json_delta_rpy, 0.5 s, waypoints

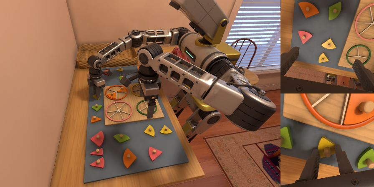R 612 -87 878, 10 6 -99, -52 86 0, 31. L 400 238 1076, 0 0 -100, 0 -100 0, 110. Base. Camera 531 640 1497, -19 -73 -66, -97 22 4

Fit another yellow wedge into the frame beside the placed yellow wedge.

{"right": {"position": {"x": -0.6, "y": 0.4, "z": -0.5}, "rotation": {"roll": -0.4, "pitch": 0.6, "yaw": -0.1}, "grip": 0.00}, "left": {"position": {"x": 0.2, "y": 0.0, "z": -0.1}}, "base": {"forward": -0.2, "left": 0.0, "turn_left": 0.0}}
